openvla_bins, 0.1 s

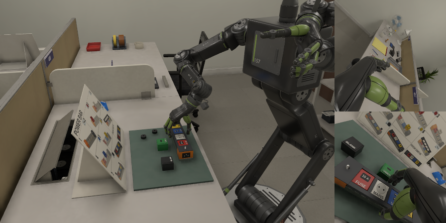R 52 96 1286, 2 88 47, -98 10 -15, 67, tips 15 6 124, 23 88 125, 7 88 125, -10 41 62, -22 40 57. L 257 -143 657, -92 30 -26, -40 -69 61, 96, tips 15 12 123, 21 -106 124, 4 -106 125, -13 -107 122, -28 -104 102. Base. Camera 734, -1 -89 -46

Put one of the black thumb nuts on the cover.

125 119 124 128 127 127 175 128 127 128 128 128 128 128 128 128 128 129 126 127 128 127 128 128 128 128 128 128 255 128 128 128 128 128 128 128 128 128 128 128 128 128 128 128 128 128 128
